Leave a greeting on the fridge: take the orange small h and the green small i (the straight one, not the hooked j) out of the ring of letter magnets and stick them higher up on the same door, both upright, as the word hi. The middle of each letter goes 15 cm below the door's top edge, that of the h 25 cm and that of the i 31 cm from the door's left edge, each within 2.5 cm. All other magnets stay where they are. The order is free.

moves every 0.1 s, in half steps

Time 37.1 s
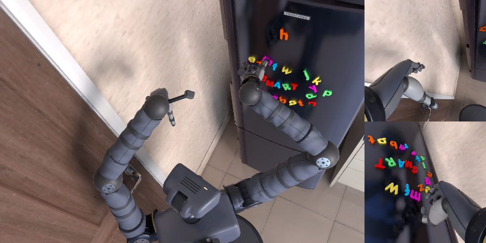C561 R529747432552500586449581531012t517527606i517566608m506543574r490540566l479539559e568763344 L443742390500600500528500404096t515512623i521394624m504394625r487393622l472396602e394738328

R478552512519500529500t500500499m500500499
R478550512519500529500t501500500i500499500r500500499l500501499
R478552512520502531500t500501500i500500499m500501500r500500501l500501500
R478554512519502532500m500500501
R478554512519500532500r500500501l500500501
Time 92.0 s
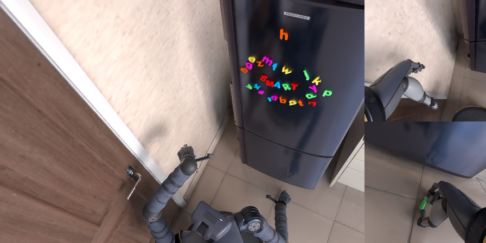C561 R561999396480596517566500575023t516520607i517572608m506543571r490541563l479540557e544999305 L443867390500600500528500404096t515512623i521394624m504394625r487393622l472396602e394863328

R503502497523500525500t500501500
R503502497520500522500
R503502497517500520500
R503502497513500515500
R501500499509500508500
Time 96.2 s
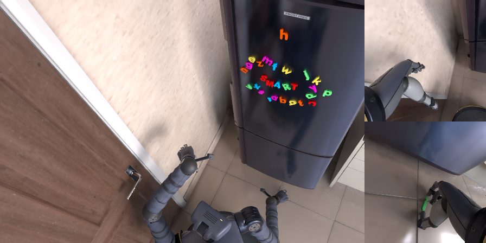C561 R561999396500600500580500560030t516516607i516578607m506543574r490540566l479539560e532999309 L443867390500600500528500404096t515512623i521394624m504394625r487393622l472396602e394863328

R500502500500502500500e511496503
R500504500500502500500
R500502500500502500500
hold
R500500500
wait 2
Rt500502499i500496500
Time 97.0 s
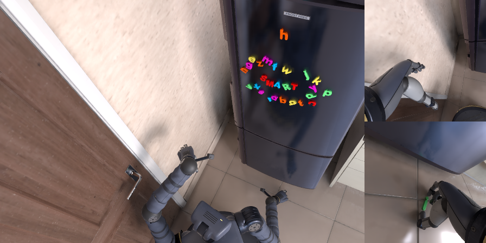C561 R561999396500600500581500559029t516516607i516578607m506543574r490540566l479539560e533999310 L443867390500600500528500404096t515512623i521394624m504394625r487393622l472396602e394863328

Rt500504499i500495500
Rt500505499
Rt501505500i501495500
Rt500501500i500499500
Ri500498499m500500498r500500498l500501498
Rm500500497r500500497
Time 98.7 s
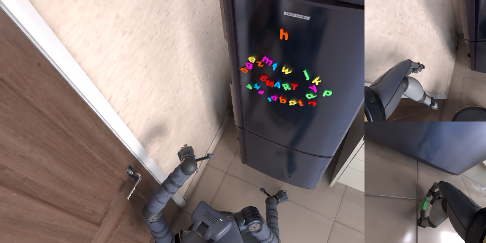C561 R561999396500600500581500559024t516519607i516573608m506543570r490541562l479540556e534999309 L443867390500600500528500404096t515512623i521394624m504394625r487393622l472396602e394863328

R500490500t500501499m500500501
hold
hold
hold
R501492499
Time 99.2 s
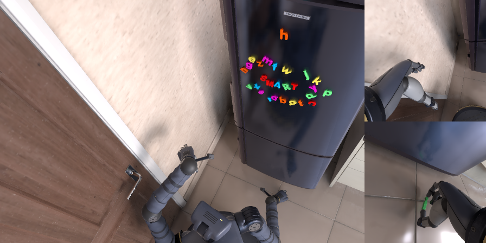C561 R561999396500600500581500559024t516519607i516573608m506543571r490541563l479540557e534999309 L443867390500600500528500404096t515512623i521394624m504394625r487393622l472396602e394863328

R500484497
R498470493
R498456487
R503440483
R508428480503500497500e524474459
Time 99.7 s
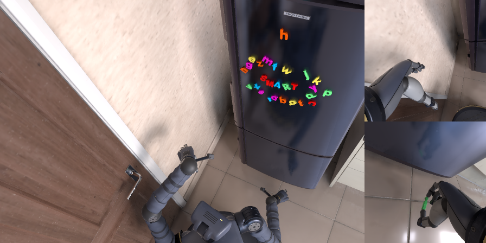C561 R561999393500600500581500559024t516519607i516573608m506543571r490541563l479540557e536999303 L443867390500600500528500404096t515512623i521394624m504394625r487393622l472396602e394863328

R515420484508498494500
R518420490510496493500
R520430494508496491500
R521440495510498490500
R518452496510498493500
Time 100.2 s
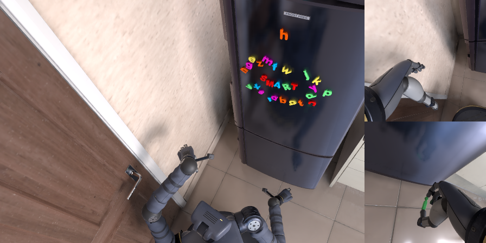C561 R566999391507599508579489560024t516519607i516573608m506543571r490541563l479540557e540999293 L443867390500600500528500404096t515512623i521394624m504394625r487393622l472396602e394863328

R514464494507498496500
R511476497504498496500
R507488498
R503494500501500499500
hold
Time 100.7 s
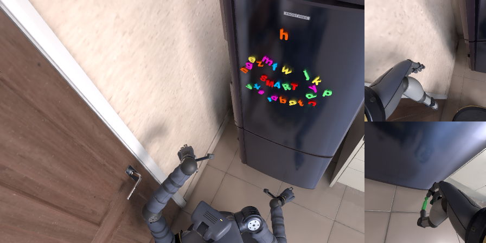C561 R569999390510599512578485561024t516519607i516573608m506543571r490541563l479540557e541999290 L443867390500600500528500404096t515512623i521394624m504394625r487393622l472396602e394863328

hold
hold
R503494497503500497500e506494494
R507482496504498496500e506488489
R518466490507496493500e505482477
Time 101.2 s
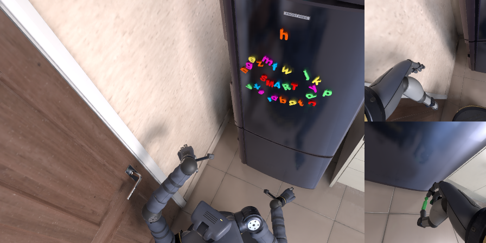C561 R570999389512598515577481561024t516519607i516573608m506543571r490541563l479540557e542999288 L444867390500600500528500404096t515512623i521394624m504394625r487393622l472396602e394863328

R531452485511496491500e505474469
R544438478515496487500e507464459
R552426475518496484500
R559420474520494483500
R561418475521494481500
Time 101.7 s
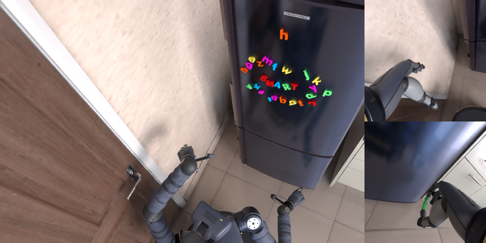C561 R584999384524592530570462560024t516519607i516573608m506543571r490541563l479540557e543992277 L443867390500600500528500404096t515512623i521394624m504394625r487393622l472396602e394863328

R558416475521494481500
R553414480521494481500e491464466
R548410485521494481500
R541406492521494481500
R534404500521494481500
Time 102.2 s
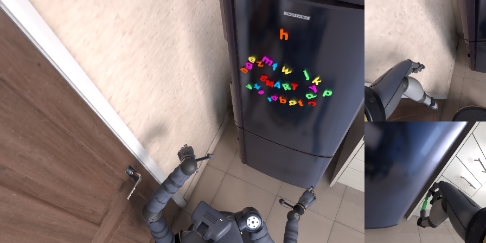C561 R598999381536579549558440554024t516519607i516573608m506543571r490541563l479540557e541983268 L443867390500600500528500404096t515512623i521394624m504394625r487393622l472396602e394863328

R530402504521494481500
R527400507521494481500
R524400507520494483500e504494499
R523400505520494483500e508494500
R520398505520494483500e511496503
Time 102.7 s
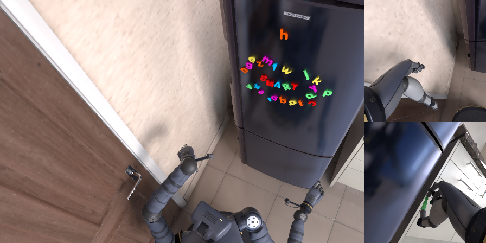C561 R605988383545562565544422544024t516519607i516573608m506543571r490541563l479540557e541981267 L443867390500600500528500404096t515512623i521394624m504394625r487393622l472396602e394863328

R517398505520496483500e511498506
R516398504518496484500
R516398504518496484500
R513398504518494484500
R509398503518494484500
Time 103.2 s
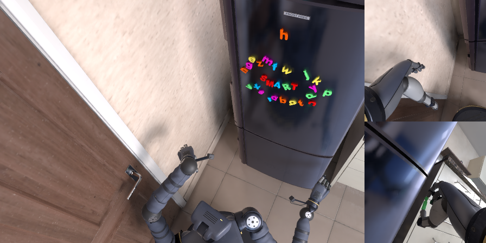C561 R609960385549543576530410532024t516519607i516573608m506543571r490541563l479540557e546979269 L444867390500600500528500404096t515512623i521394624m504394625r487393622l472396602e394863328

R504398501520496486500
R501396501520496486500
R499396501517494486500
R493398499515496484500
R489398497517496486500
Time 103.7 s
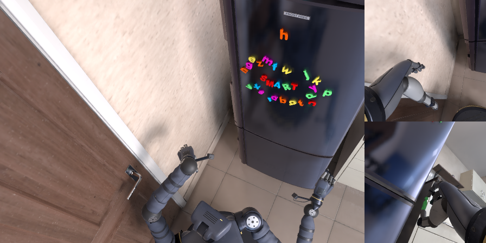C561 R608930385550524583516403518024t516519607i516573608m506543571r490541563l479540557e553976272 L443867390500600500528500404096t515512623i521394624m504394625r487393622l472396602e394863328

R484398499517496486500
R483398500517496486500e534478517
R479398499515496487500
R476398499514496489500
R473400502514496489500e539476529
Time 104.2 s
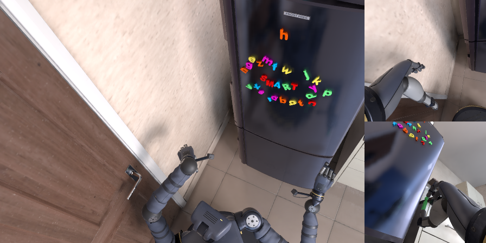C561 R603902385548506588504400505024t516519607i516573608m506543571r490541563l479540557e562968276 L443867390500600500528500404096t515512623i521394624m504394625r487393622l472396602e394863328

R473400505513498490500e543486542
R475400509508498494500e550486557
R475402512e556480569
R472402517501500499500e560474581
R469402520e561466595
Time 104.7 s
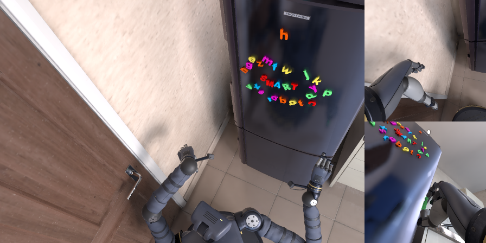C561 R595874388547500588500400500024t516519607i516573608m506543571r490541563l479540557e576961291 L444867390500600500528500404096t515512623i521394624m504394625r487393622l472396602e394863328

R468402522e556460608
R465402524e551454625
R462404527e541448647
R457408530e527446664
R452410535e509438671
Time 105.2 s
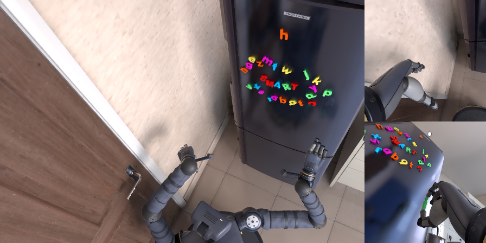C561 R585849396546500589500400500024t516519607i516573608m506543571r490541563l479540557e588948328 L444867390500600500528500404096t515512623i521394624m504394625r487393622l472396602e394863328

R447412537e489424663
R441416540e472422640
R437420542e463416607
R435424543e461416577
R437426542e464420551
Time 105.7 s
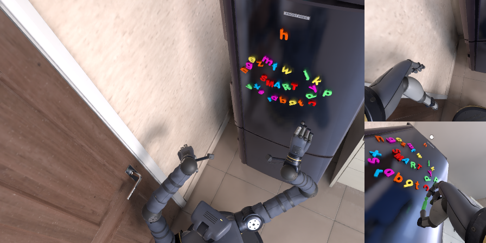C561 R569827407547500588500400500024t516519607i516573608m506543571r490541563l479540557e581926362 L443867390500600500528500404096t515512623i521394624m504394625r487393622l472396602e394863328

R441438540e465430539
R447448535
R457460530
R466468526
R478478517
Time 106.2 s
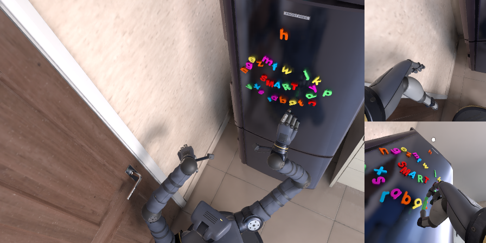C561 R557815415547500588500400500024t516519607i516573608m506543571r490541563l479540557e572911370 L443867390500600500528500404096t515512623i521394624m504394625r487393622l472396602e394863328

R485488510
R493496504
hold
hold
R500498500 L500498500
R500494500 L500494500
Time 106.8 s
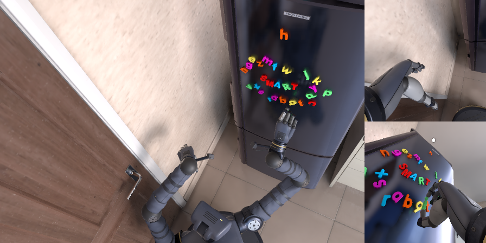C561 R556813416547500588500400500024t516519607i516573608m506543571r490541563l479540557e571909371 L444867390500600500528500404096t515512623i521394624m504394625r487393622l472396602e394863328

R500488500e499488501 L500488500e500490500
R499480499e500482503 L499482499e499480499
R499474499e500474500 L499476499e497472500
R499470499e501470499 L500470500e499468501
R500464500e501464499 L500462500e500462500
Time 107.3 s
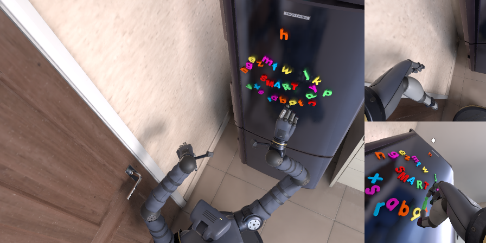C561 R556807416547500588500400500024t516519607i516573608m506543571r490541563l479540557e570904371 L443860390500600500528500404096t515512623i521394624m504394625r487393622l472396602e394858328

R500458500e499458501 L500458500e503460500
R500452500e496454501 L500452500e506460500
R499448499e496452501 L500450500e508460500
R500454500e497456500 L499454499e503460500
R500458500e500460500 L499458499e500460500
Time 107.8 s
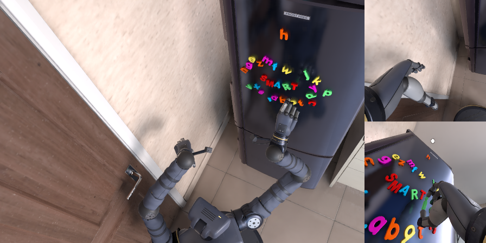C561 R556794416547500588500400500024t516519607i516573608m506543571r490541563l479540557e569891372 L443847390500600500528500404096t515512623i521394624m504394625r487393622l472396602e396847328

R500460500e500462500 L500460500e500460500
R499460499e500460500 L500460500e500460500
R499462499e501462499 L500462500e497460500
R500462500e501462499 L500460500e497460500
R500458500e500460500 L500458500e500458500
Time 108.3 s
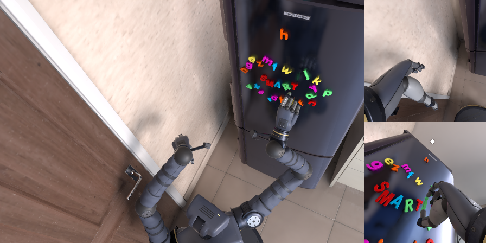C561 R556783416547500588500400500024t516519607i516573608m506543571r490541563l479540557e570880372 L444836390500600500528500404096t515512623i521394624m504394625r487393622l472396602e396836328

R500456500e500458500 L500456500e500458500
R500458500e500460500 L499460499e499458499
R500462500e501462499 L499462499e497460500
R500462500e501462499 L500462500e497460500
R500458497e500458500 L500458500e501458501
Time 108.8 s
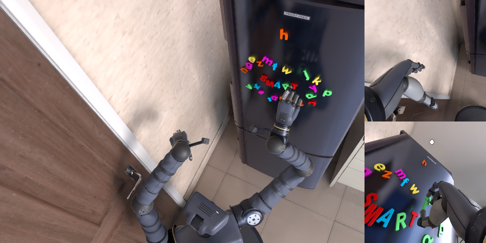C561 R556772416547500588500400500024t516519607i516573608m506543571r490541563l479540557e570869372 L444825390500600500528500404096t515512623i521394624m504394625r487393622l472396602e396824328

R500458497e500458500 L500458500e500458500
R500460500e500460500 L500460500e499458499
R499458501e500458500 L500458500e500458500
R500456500e500458500 L500456500e500458500
R499454499e499456501 L499456499e501458501
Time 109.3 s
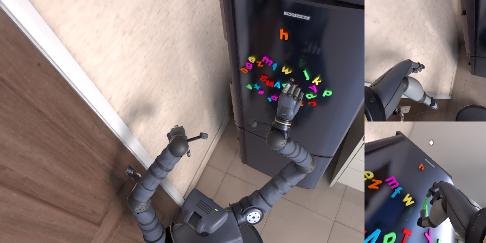C561 R556760416547500588500400500024t516519607i516573608m506543571r490541563l479540557e570858372 L444813390500600500528500404096t515512623i521394624m504394625r487393622l472396602e396813328

R500458500e500458500 L499458499e500460500
R500460500e500460500 L500460500e500460500
R500462500e501462499 L500462500e499458499
R499462499e501462499 L500462500e499458499
R499458499e500460500 L500458500e500460500
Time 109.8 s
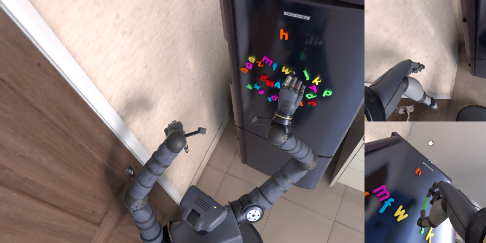C561 R556749416547500588500400500024t516519607i516573608m506543571r490541563l479540557e570847372 L444803390500600500528500404096t515512623i521394624m504394625r487393622l472396602e396801328

R500458500e500460500 L500458500e500460500
R500458500e500460500 L500460500e500460500
R500458500e500460500 L499458499e500460500
R500460500e500462500 L499460499e497460500
R499462499e501462501 L500462500e497460500
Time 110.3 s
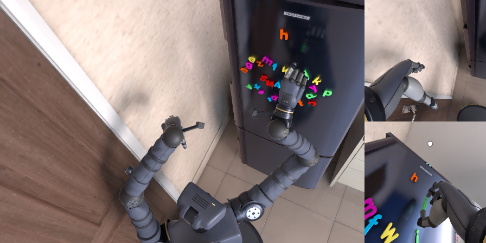C561 R556738416547500588500400500024t516519607i516573608m506543571r490541563l479540557e570835372 L444791389500600500528500404096t515512623i521394624m504394625r487393622l472396602e396790328

R499458499e500460500 L500458500e500458500
R500456500e500456500 L500456500e503458500
R500458500e500458500 L500458500e500458500
R500460500e500460500 L500460500e497458500
R500460500e501460499 L497460500e497458500
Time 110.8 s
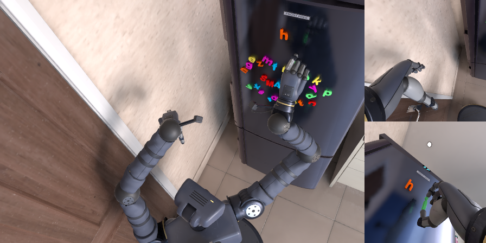C561 R556727416547500588500400500024t516519607i516573608m506543571r490541563l479540557e570824372 L444780390500600500528500404096t515512623i521394624m504394625r487393622l472396602e396779328

R500458500e500458500 L499458499e500460500
R499458499e500460500 L500458500e500460500
R499460499e500460500 L500462500e499458499
R500466500e504464499 L500466500e493458499
R500472500e506470497 L499472499e490460499
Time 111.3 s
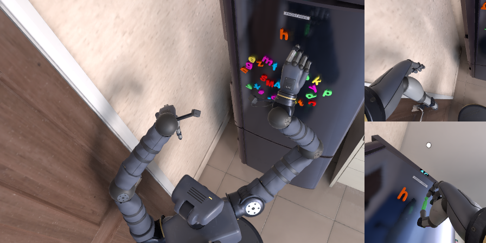C561 R556716416547500588500400500024t516519607i516573608m506543571r490541563l479540557e570813372 L444770390500600500528500404096t515512623i521394624m504394625r487393622l472396602e395768328

R500478500e504478499 L500478500e494472500
R499484501e500486500 L500484500e500484500
L500490500e501492501
R500496500
R499498499
hold
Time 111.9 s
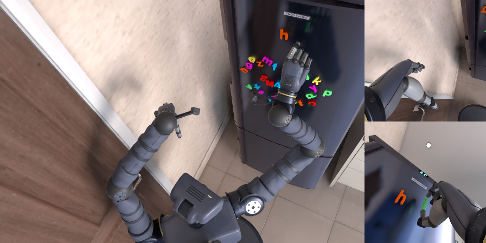C561 R556714416547500588500400500024t516519607i516573608m506543571r490541563l479540557e571810371 L444767390500600500528500404096t515512623i521394624m504394625r487393622l472396602e394763328

hold
hold
R503498503
R507498507
R509498514
R509500517
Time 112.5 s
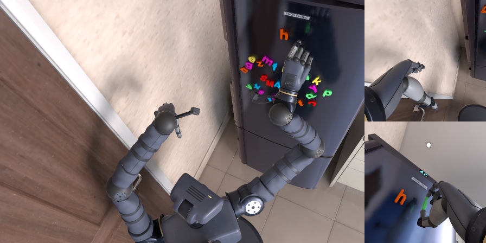C561 R557714418547500588500400500024t516519607i516573608m506543571r490541563l479540557e571810371 L444767389500600500528500404096t515512623i521394624m504394625r487393622l472396602e394763328

R510500518
R510500518
R510498518
R510498518
R510500518
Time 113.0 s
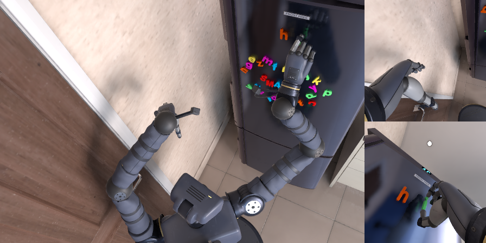C561 R560714423547500588500400500024t516519607i516573608m506543571r490541563l479540557e571811372 L444767390500600500528500404096t515512623i521394624m504394625r487393622l472396602e394763328

R509500517
R507500515
R504498513
R503500506
R501498501
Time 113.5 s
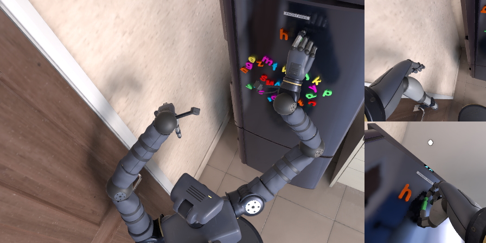C561 R561714426547500588500400500024t517519607i516573608m506543571r490541563l479540557e571811372 L443767390500600500528500404096t515512623i521394624m504394625r487393622l472396602e394763328

R501498501
hold
Ri500499500
hold
hold
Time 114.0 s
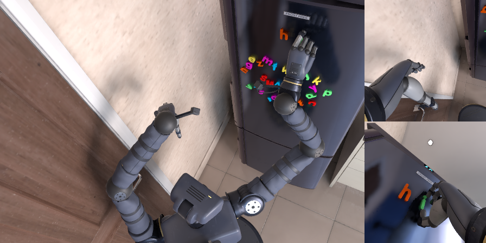C561 R562714426547500588500400500023t516520606i517572607m506543571r490541563l479540557e571811372 L444767389500600500528500404096t515512623i521394624m504394625r487393622l472396602e394763328

hold
Rm500500501r500500501
Rt500498501i500503501m500500502l500500501
Rt499495502i499506502m500500502r499500502l500500502
Ri499507502m500500502
Ri499507501
Rt499498501i499505501r500499501
Ri499504500
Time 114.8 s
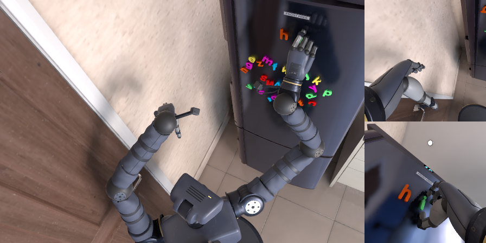C561 R561713426547500588500400500031t515515608i516579609m506543574r490541565l479540559e571811372 L443767389500600500528500404096t515512623i521394624m504394625r487393622l472396602e394763328

Rt500499500
hold
Rt501499500
Ri500500501
hold
Ri500499501
R500502500
R499502496i500499500
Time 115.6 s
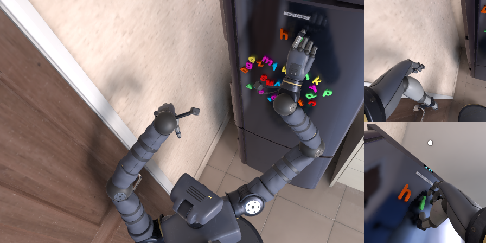C561 R561714426547500588500400500033t516514608i515581610m506543574r490540566l479540559e571811372 L443767389500600500528500404096t515512623i521394624m504394625r487393622l472396602e394763328

R494500486
R487498473i500499500 L500500500
R481498456t499495508i499507512e497494500
R481498442t500491514i500507514e497494500
R484498439t500491513e500490492
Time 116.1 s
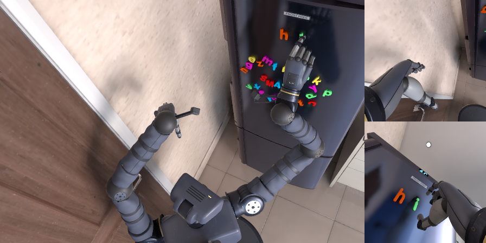C561 R558714416547500588500400500043t516508619i515587622m506543574r490540566l479540559e571810371 L443767390500600500528500404096t515512623i521394624m504394625r487393622l472396602e394763328

R488498438i501503504e501488487
R492500445
R494500455
R494500469
R496500482
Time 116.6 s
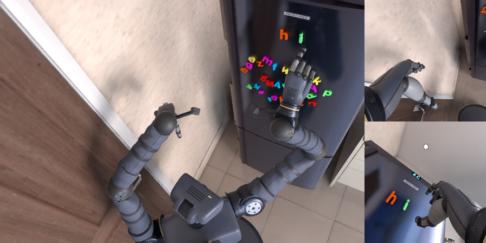C561 R556714404547500588500400500047t516505623i515590624m506543574r490540566l479540559e572808369 L444767389500600500528500404096t515512623i521394624m504394625r487393622l472396602e395764328

R497498489
R499498496
hold
hold
hold
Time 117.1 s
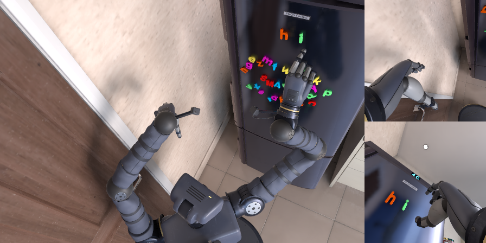C561 R555713403547500588500400500047t516504623i515590624m506543574r490540566l479540559e572808368 L444767390500600500528500404096t515512623i521394624m504394625r487393622l472396602e395764328

hold
hold
hold
hold
hold
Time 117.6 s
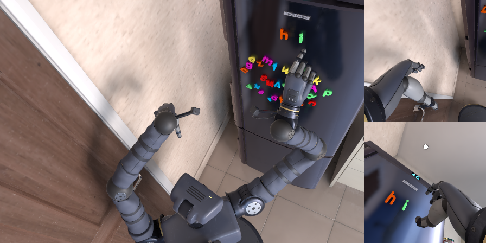C561 R556713403547500588500400500047t516504623i515590624m506543574r490540566l479540559e571808368 L444767390500600500528500404096t515512623i521394624m504394625r487393622l472396602e395763328

done
